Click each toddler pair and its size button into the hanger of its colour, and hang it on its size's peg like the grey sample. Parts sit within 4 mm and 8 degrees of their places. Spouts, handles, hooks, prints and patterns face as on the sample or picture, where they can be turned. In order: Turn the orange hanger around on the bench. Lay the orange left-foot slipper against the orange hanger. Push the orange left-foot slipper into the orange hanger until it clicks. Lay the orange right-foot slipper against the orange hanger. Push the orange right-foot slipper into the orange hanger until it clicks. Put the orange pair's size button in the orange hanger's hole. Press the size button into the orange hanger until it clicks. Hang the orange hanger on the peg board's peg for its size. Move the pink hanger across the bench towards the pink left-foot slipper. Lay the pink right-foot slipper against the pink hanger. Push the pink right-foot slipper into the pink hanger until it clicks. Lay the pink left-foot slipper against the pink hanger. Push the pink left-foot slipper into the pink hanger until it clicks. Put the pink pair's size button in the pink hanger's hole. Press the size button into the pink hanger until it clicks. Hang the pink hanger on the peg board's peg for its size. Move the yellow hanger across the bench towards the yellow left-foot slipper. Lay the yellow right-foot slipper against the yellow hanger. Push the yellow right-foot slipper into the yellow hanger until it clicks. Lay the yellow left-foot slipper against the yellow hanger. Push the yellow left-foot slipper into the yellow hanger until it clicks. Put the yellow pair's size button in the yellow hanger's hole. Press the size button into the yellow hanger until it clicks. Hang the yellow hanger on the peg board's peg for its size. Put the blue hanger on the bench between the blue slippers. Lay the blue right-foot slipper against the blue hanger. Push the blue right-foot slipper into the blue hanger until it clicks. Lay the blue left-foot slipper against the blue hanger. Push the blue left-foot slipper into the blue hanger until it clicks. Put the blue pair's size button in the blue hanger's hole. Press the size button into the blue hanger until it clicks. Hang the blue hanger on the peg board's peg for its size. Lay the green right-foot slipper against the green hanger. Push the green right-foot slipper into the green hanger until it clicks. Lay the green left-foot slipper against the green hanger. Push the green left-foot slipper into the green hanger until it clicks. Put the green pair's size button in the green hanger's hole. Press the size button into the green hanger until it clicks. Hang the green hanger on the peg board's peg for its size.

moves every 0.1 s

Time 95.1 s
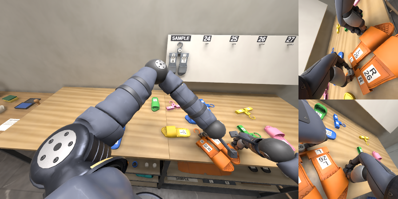C540 R612631308499600502555499584000t515541624i523550625m507550625r490541560l479540554e621579208 L578629326483594528414500450007t514469624i516440625m507455563r490457556l478459551e506541338 E544540

Lt506472488l500499500
hold
hold
Lt503484495i503515495
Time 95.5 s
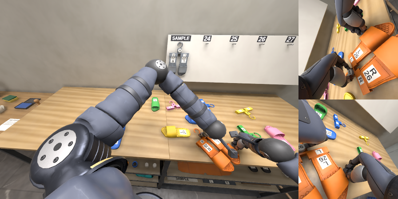C540 R612631308499600502555499584000t515541624i523550625m507550625r490541560l479540554e621579208 L578629326483594528414500449007t514469624i516440625m507455563r490457556l478458551e506541338 E544540

Lt500499500i500502500
Lt500501500i500499500
Lt499502500i499498500
Lt500503500i500497500
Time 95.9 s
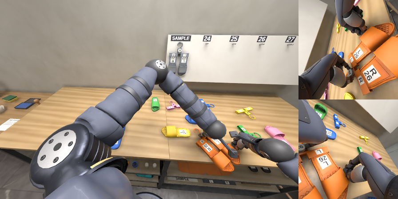C540 R612631308499600502555499584000t515541624i523550625m507550625r490541560l479540554e621579208 L578629326483594528414499449010t514472624i515437626m507455563r490457556l478458551e506541338 E544540

Lt500506500i499493500m500500502r500501502l500501501
Lt501505500m500502504r500502504l501503503
Lt501502500m499501507r500501503l500501503
Li500499500m499501504r500501506l501501505
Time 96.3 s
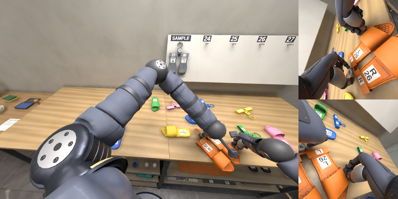C540 R612631308499600502555499584000t515541624i523550625m507550625r490541560l479540554e621579208 L578629326483594528414499449018t514477624i515430626m506457568r490459559l478460554e506541338 E544540

Lm500500502
L500497500m500500502l500500503
L500492500r500500502l500500502
L500489500m500500502r500500502l500500502
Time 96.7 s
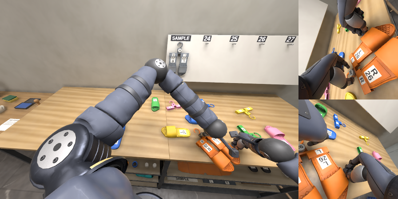C540 R612632308499600502555499584000t515541624i523550625m507550625r490541560l479540554e621579208 L578627326483594528414499449018t514476624i515430626m506457570r490459564l478460558e506541338 E544540

L500488500m500500502
L499491500m500500502e500492498
Lm500500502r500501501l501501501
L500499500m500500502
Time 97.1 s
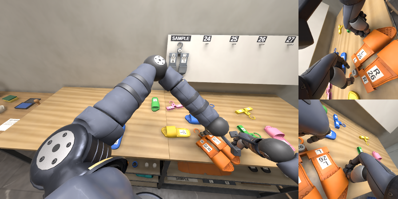C540 R612632308499600502555499584000t515541624i523550625m507550625r490541560l479540554e621579208 L577625326483594528414499449017t514476624i515430626m507457573r490460566l479461560e505538338 E544540

hold
hold
R500492500 L501492499m500499501
R500483500 L501485498
R500474499 L501482497
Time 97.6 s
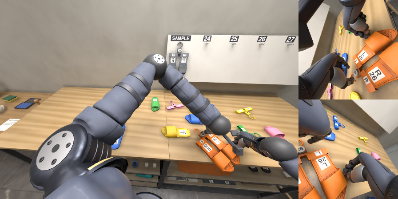C540 R612628308499600502555499584000t515541624i523550625m507550625r490541560l479540554e621578208 L578621325483594528414499449018t515476624i515430626m507457574r490460566l479461560e505536338 E544540

R500470498 L501485497
R500473499e504484500 L501491499
R500481500 L500497500
R500490500
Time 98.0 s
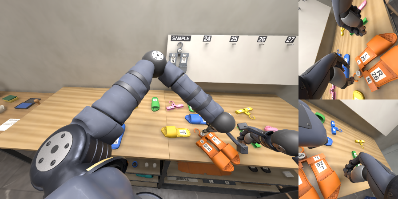C540 R613617307499600502555499584000t515541624i523550625m507550625r490541560l479540554e623572208 L578617325483594528414499449018t515476624i515430626m507456574r490460566l479461560e504534338 E544540

hold
hold
hold
Lt500501500i500498500m500500501
Lt500508502i501489502m499499512
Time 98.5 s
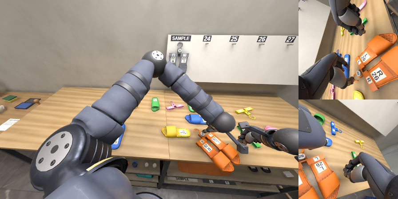C540 R613616307499600502555499584000t515541624i523550625m507550625r490541560l479540554e623572208 L578617325483594528414499449019t514477624i515429626m507456575r490460566l479461560e504534338 E544540

Lt500521502i503478502m498490532
Lt501530500i506471499m497457547
Lt501527497i506476496m500443537
Li506486497m502456516
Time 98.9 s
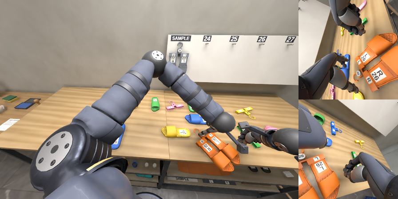C540 R613616307499600502555499584000t515541624i523550625m507550625r490541560l479540554e623572208 L578617325483594528414499449089t515508624i521398625m504410626r490460566l479461560e504534338 E544540

Lm502474501
Lm501489499
hold
R502499496500499500500t500501500i500501500m500502501r500500501l500500501 Lt500493501i500512501m500512500
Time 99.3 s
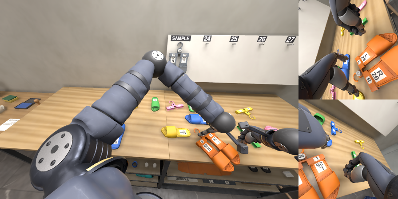C540 R613616307499600502554499584000t515541624i523550625m507550625r490541560l479540554e623572208 L578617325483594528414499449096t515512623i524395624m506394625r490460566l479461560e504534338 E544540

R506498488500497500500t500487501i502514502m501515502r500500502l500500502 L500499500t500489501i500516501m500512500
R512497476500495500500t500473501i502527501m500525501 Lt500485501i500514501m500512500
R517496465500491500500t500470500i501530500m499526500r500500502l500500502 Lt500488500i500512500m500512500
R522495457500487500500i499521498m499521499r500500502 L500500499498500499500t500488500i500512500m500512500
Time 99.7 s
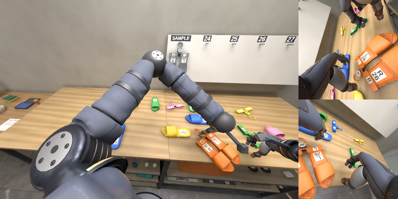C540 R618615296499600502545499589048t515515625i525579627m506576626r490541563l478540557e625571196 L578617325483595528414499449067t515495624i524415626m506412625r490460566l479461560e504534338 E544540

R525493450501483500500t500491499r500500502l500500502 L499503500494501497500t500487500i500511500m500512500
R526493446501481500500r500500502 L498505501489501494500t500488500i500505500m500512500
R526493445500480500500m500501500 L497505502486501492500t500491500i500505500m500505500e475509515
R514489449500480500500r500499501l501499501 L497505503486502492500t500498500i500504500m500504500
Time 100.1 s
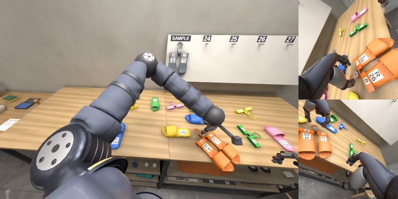C540 R628612275499600502522498598060t515509624i524584625m506585625r490541565l478540558e623566170 L578619325491599514413499450044t515483625i524423626m506424625r490460566l479461560e497537342 E544540

R494484454500480499500r500499501 L497504502489502493500t500498500
R476483466500482499500 L498503501493501495500t500495499i500503499m500505499r500500499l500500499
R465485482499486500500 L499501500497500498500t500498500i500501500m500501500r499500500l500499500
R465489494499490500500
